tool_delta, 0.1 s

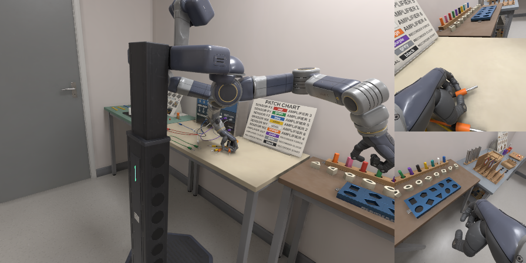R 510 249 553, 2 90 44, 90 18 -40, 10, tips 17 29 106, 18 65 108, 6 43 74, -10 40 66, -21 39 59. L 220 491 1154, -4 91 -40, -100 0 10, 0, tips 18 -37 105, 18 -59 107, 7 -45 63, -10 -42 56, -22 -42 51. Base. Camera 496, 2 30 95, 100 -6 0

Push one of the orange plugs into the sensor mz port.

R500500500500500500499t500500500i500500500m500500500r500500499l499500500 L514501464501500498499t502490494i503511493m500500499r500499499l500500500 B500500500
